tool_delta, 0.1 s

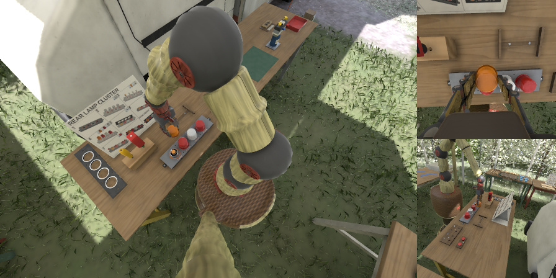R -206 750 380, 0 100 1, 64 -1 77, 56. Base. Camera 897, 0 92 39, 100 0 0

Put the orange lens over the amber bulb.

R464456502501499500497 B500500500
